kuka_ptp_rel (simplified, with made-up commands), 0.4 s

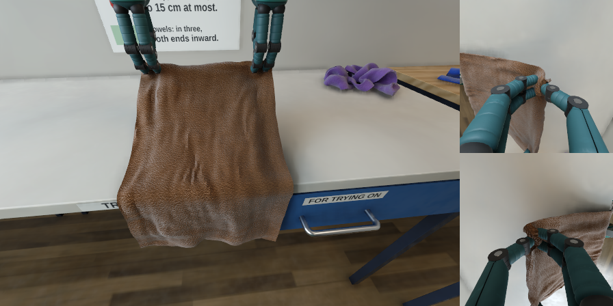R joints 95 37 -80 66 93 -82 -132, 578 -106 953, 7 0 -100, -100 -1 -7, 0, tips 0 -8 146, 12 6 146, -12 7 147. L joints 97 37 -84 65 -85 80 48, 583 105 955, 8 1 -100, 100 0 8, 0, tips 0 12 146, 12 -5 147, -12 -6 146. Torso joints 486. Base. Head -6 40. Camera 193 -8 1052, 76 -8 -64, -10 -100 0

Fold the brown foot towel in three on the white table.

R: PTP_REL {A1 0.73, A2 -3.45, A3 -1.86, A4 -7.98, A5 -5.22, A6 7.72, A7 -2.68}
L: PTP_REL {A1 -0.15, A2 -3.43, A3 -0.73, A4 -8.00, A5 -5.77, A6 -7.41, A7 -3.03}
